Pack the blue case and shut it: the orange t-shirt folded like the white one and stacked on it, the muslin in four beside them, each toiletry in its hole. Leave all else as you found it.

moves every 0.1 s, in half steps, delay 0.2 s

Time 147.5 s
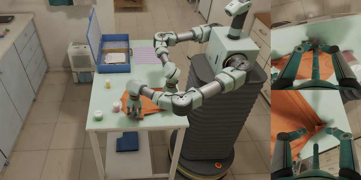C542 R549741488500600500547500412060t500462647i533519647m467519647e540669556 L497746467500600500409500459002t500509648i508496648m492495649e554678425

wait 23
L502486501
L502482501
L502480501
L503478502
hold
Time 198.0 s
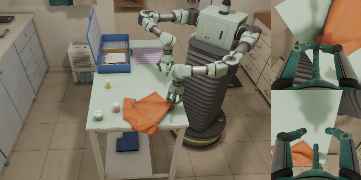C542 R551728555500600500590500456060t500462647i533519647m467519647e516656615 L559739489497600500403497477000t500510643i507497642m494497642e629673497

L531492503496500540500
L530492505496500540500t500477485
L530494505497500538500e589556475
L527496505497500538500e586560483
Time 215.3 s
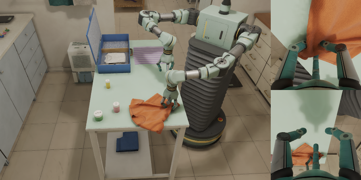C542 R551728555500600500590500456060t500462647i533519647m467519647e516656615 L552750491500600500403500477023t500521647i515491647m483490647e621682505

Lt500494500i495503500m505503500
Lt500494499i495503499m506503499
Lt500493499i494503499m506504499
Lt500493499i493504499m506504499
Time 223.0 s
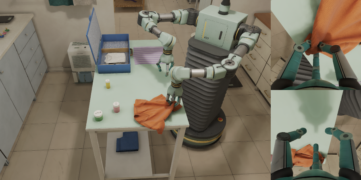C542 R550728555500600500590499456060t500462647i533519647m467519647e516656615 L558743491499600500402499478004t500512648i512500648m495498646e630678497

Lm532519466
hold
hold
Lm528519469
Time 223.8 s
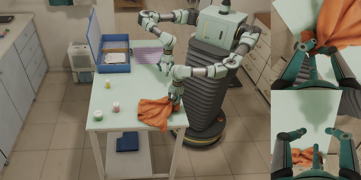C542 R551728555500600500590500456060t500462647i533519647m467519647e516656615 L559741491500600500403500477009t500498641i509517641m515493636e630677497

Lt500482486i459501469m512524482
Lt500481486i458501468m513525482
L505484503m513525481
L506480501t500480485i457502467m513525480
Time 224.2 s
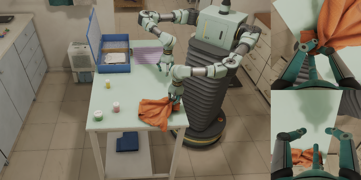C542 R551728555500600500590500456060t500462647i533519647m467519647e516656615 L559741491501600500403501477014t500494641i509518642m517492635e630677497

L506476501t500480484
L505476503m513526479
L505478503i457502465
hold
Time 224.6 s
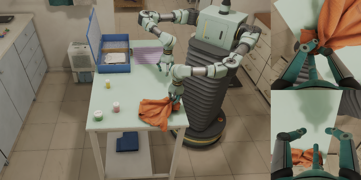C542 R551728555500600500590500456060t500462647i533519647m467519647e516656615 L559740491501600500403501477017t500492642i509518643m520493636e630676497

L505484503i460499468
hold
Li461498470
hold
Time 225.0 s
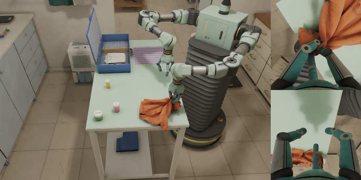C542 R551728555500600500590500456060t500462647i533519647m467519647e515656615 L559738491500600500403500477021t500491641i505521641m523495634e630675496

hold
hold
hold
hold
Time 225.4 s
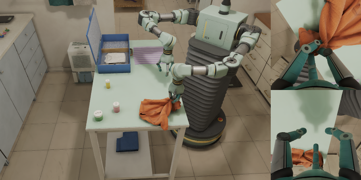C542 R551728555500600500590500456060t500462647i533519647m467519647e515656615 L559738491501600500403500477021t500490641i504522640m523495634e630675496

hold
Lt500484486
hold
L505492503500500507500
L510494504498500515500
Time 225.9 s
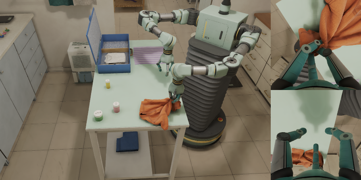C542 R551728555500600500590500456060t500462647i533519647m467519647e516656615 L559738491500600500403500477022t500490640i504522640m524495634e630675496

L514496504498500522500
L517496503496500528500
L517496503497500531500
L517496503497500531500m508523482
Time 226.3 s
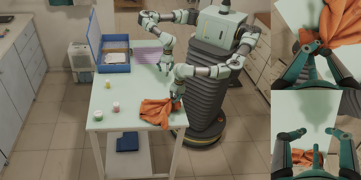C542 R551728555500600500590500456060t500462647i533519647m467519647e516656615 L560739491493600499403493477022t500490641i504522640m524495634e634677494

L513494501499500525500
hold
hold
hold
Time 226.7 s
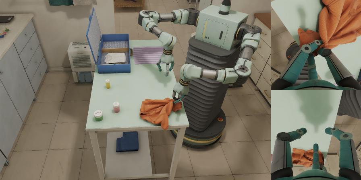C542 R551728555500600500590500456060t500462647i533519647m467519647e515656615 L561740491479598498405479477023t500489640i504522640m524495633e644683489

hold
hold
L507490504499502513500
L511492505498502522500e539534491
L517494503496500528500
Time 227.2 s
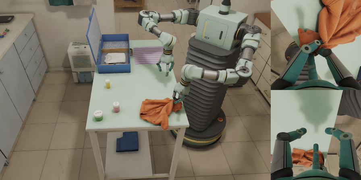C542 R551728555500600500590500456060t500462647i533519647m467519647e515656615 L561740491477597498405477477023t500489640i504522640m524495633e646684488

L518494502498500529500
L518494502497500531500
L515494502497500531500
L514492504
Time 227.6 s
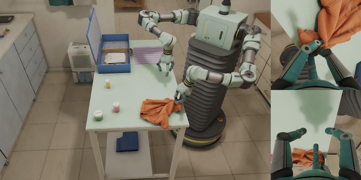C542 R551728555500600500590500456060t500462647i533519647m467519647e516657615 L563741491464593497409465478024t500488640i504522640m525495633e653689487

L510490504499500513500
hold
hold
hold
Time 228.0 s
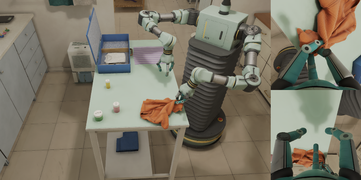C542 R551728555500600500590500456060t500462647i533519647m467519647e515656615 L563741491455589496413455478024t500488640i503522640m525495633e660695486

hold
L511490502499500513500
L515492502498500522500
L518494502496500528500
L517494503497500531500
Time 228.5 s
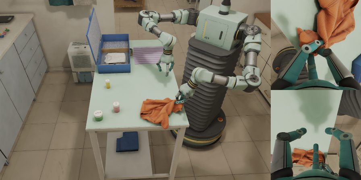C542 R551728555500600500590500456060t500462647i533519647m467519647e516656615 L563742491452588496415453478024t500488640i503522640m525495633e661695486

L520494503497500531500
L518494504497500531500m506523483
hold
hold
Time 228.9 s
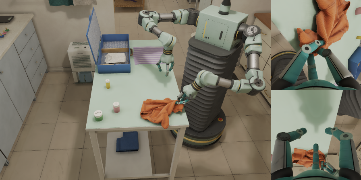C542 R551728555500600500590500456060t500462647i533519647m467519647e516656615 L565743491440580495423440479024t500488639i503522640m525495633e669702487

hold
hold
hold
hold
hold
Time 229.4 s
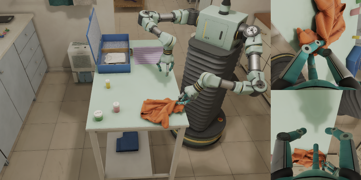C542 R551728555500600500590500456060t500462647i533519647m467519647e515656615 L565743491435576494427435479024t500488639i503522640m525495633e674706488

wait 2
L513488501499500513500
L515490502498500522500
L520494503496500528500
L520494503496500533500
L522494502496500533500
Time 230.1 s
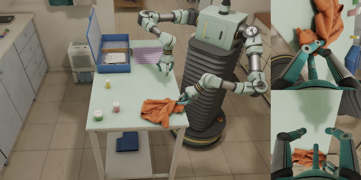C542 R550728555500600500590500456060t500462647i533519647m467519647e516656615 L566744491431572494431431479024t500488639i503522640m525495633e676708489

L522494502496500533500
hold
hold
L513486501497500508500
